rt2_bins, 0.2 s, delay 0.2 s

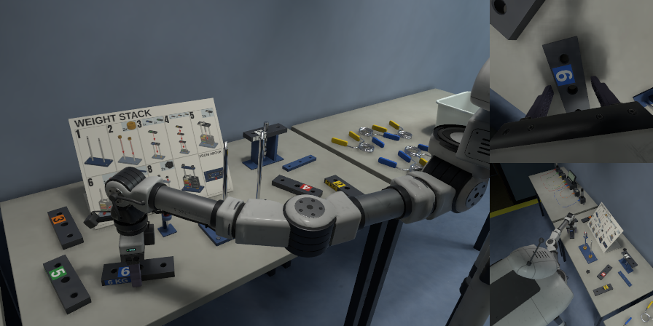R 725 485 19, 1 1 -100, 80 -60 0, 72. Base. Camera 155 801 652, 56 -67 -49, -75 -66 4

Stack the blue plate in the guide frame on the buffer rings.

0 128 128 128 128 128 128 174 128 128 128
